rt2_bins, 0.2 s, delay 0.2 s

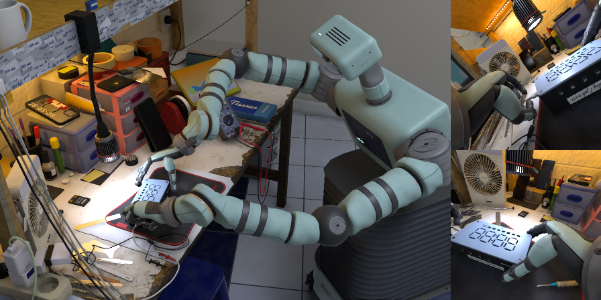R 788 -74 38, 37 47 -80, 79 -62 1, 81, tips 15 -12 103, 16 91 104, 3 90 105. L 866 56 37, 31 -38 -87, -81 37 -45, 8, tips 14 -25 91, 14 -54 92, 5 -37 61. Camera 959 904 780, -30 -78 -55, -93 36 -2

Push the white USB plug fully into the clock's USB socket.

0 119 118 154 128 128 128 0 128 128 128 128 127 129 128 128 128 118 140 152 128 128 128 229 128 128 128 128 128 128 128 128 128
